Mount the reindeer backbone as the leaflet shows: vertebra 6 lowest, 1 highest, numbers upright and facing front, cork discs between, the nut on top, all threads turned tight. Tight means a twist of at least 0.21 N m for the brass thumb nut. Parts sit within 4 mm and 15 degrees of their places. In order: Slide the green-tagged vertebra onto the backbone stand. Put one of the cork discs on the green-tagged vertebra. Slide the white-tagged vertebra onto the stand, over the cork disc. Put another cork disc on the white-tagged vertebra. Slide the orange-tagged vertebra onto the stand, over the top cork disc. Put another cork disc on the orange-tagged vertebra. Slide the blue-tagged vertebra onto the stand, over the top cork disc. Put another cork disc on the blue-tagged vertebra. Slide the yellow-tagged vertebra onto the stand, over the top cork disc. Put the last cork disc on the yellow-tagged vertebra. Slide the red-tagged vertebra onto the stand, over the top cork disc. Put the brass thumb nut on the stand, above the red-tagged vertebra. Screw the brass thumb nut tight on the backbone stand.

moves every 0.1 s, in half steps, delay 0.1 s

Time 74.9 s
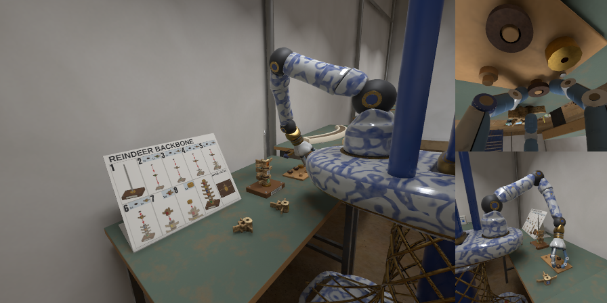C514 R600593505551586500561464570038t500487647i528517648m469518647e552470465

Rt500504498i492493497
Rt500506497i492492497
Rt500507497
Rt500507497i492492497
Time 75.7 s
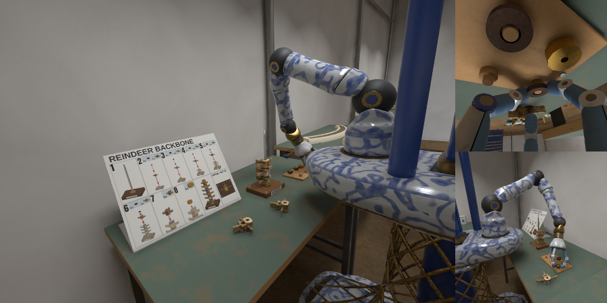C514 R600592505551586500561464570036t500489646i526515647m469518647e553468464

R500440500
R500428498
R500438498
R500458500
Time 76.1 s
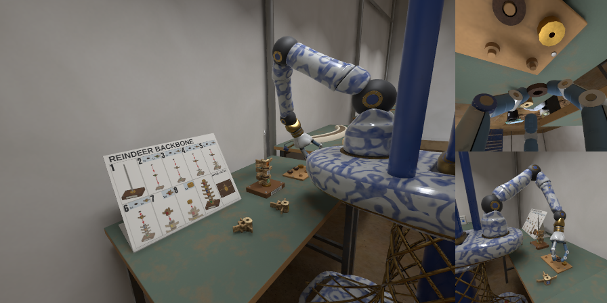C514 R600579505550586501561464570035t500489646i526515647m469518647e556458458

R500478502
hold
hold
hold
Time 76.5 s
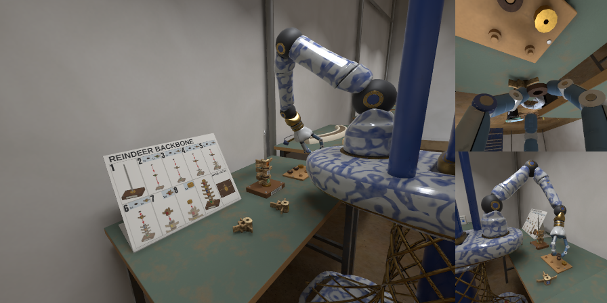C514 R600575505551586500561464570035t500489646i526515647m469518647e557456457

B496500500
B484498500
B468496500
B455494501
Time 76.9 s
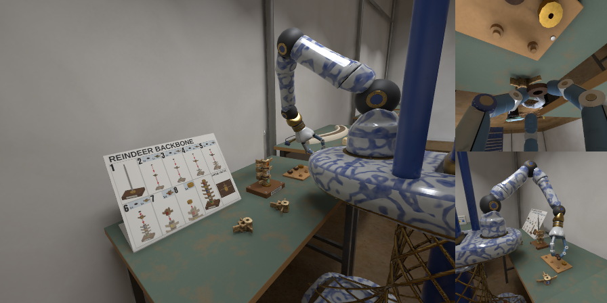C514 R604575500551586500561464570035t500489646i526515647m469518647e562456452

R505498497 B451493501
B454494500
B463495500
B478497500
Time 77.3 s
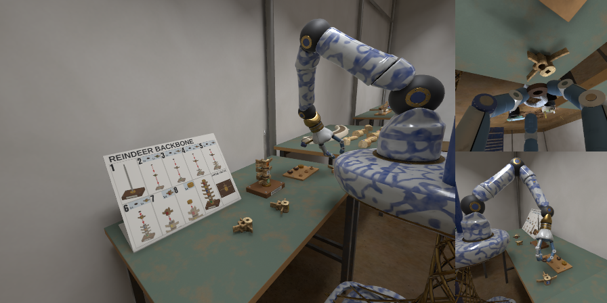C514 R619575486551586500561464570035t500489646i526515647m469518647e576456438

hold
hold
hold
hold
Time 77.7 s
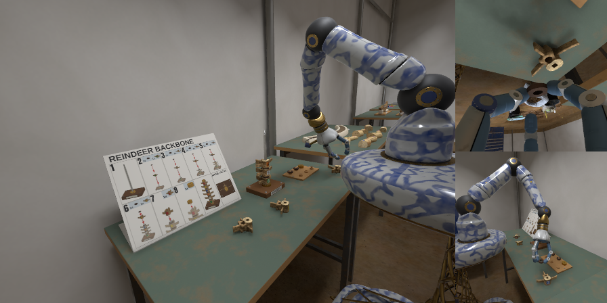C514 R620575485551586500561464570035t500489646i526515647m469518647e577456437

hold
hold
hold
R481476495500496500500
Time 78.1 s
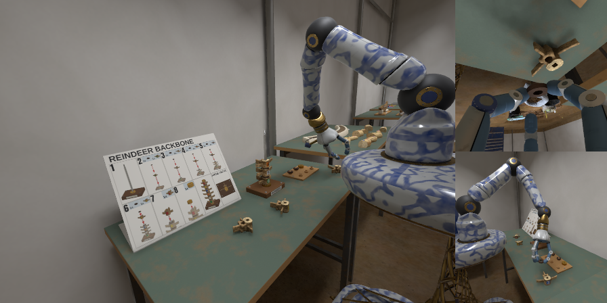C514 R620575485551586500561464570035t500489646i526515647m469518647e578456437

R460450487500490500500
R442428480500480498500
R429414478500472498500
R423406475498468498500
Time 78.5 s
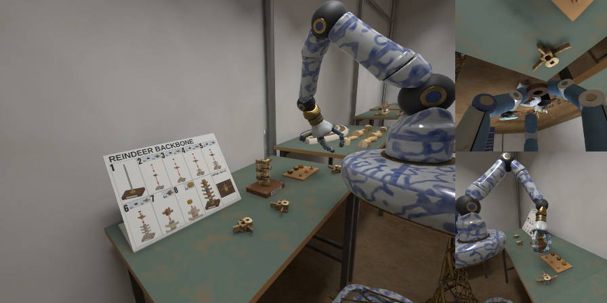C514 R608560481550586508550463578035t500489646i526515647m469518647e579446422

R423406475499466496500
R423408477501462496500
R421410475501460496500
R415418472501458496500
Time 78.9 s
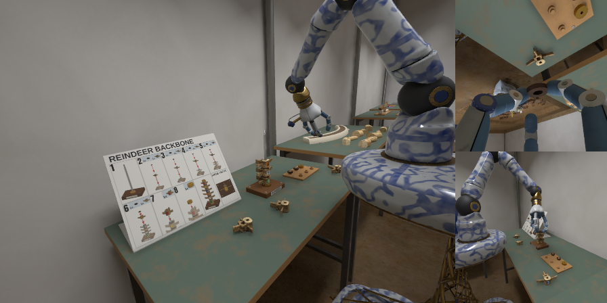C514 R591540476548585522526462589035t500489646i526515647m469518647e590435406

R407428473501458496500
R397442471501460496500
R392456468500460498500
R386470467500460498500
